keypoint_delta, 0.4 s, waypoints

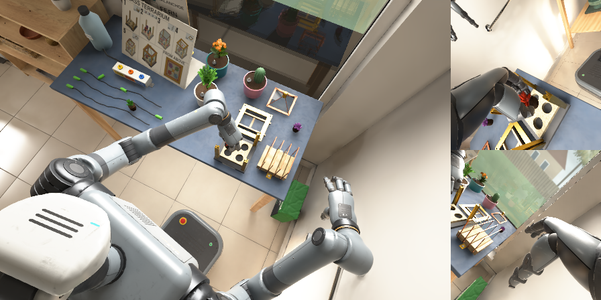R 344 763 117, 15 95 28, 18 -30 94, 96, tips 17 -13 122, 29 106 123, 6 107 125, -18 107 121. L 39 919 363, 2 99 11, -64 -7 77, 25, tips 17 -25 123, 25 -67 125, 6 -67 125, -13 -42 57. Base. Camera 1924, 3 94 34, 100 -3 0

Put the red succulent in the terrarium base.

Rt500500500i500500500m500500500r500500500 L500563501509501489490499512t501485496i499509498m500507497r500500500 B500500500
